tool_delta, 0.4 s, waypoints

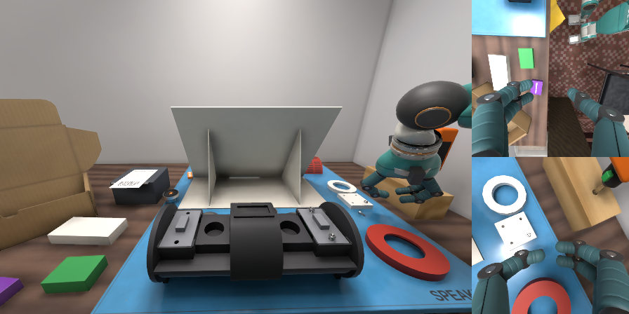R 374 215 333, 33 89 31, 90 -19 -40, 14, tips 0 -16 129, 12 15 130, -12 15 131. L -297 99 112, 0 100 0, 1 0 -100, 53, tips 0 36 146, 12 -35 146, -12 -34 147. Base. Head -9 19. Camera 1084, 0 32 95, 100 0 0

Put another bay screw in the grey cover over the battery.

R502495502502486570501t500500500i500500500m500500500 L500500500500500500501t500500500i500501500m500500500
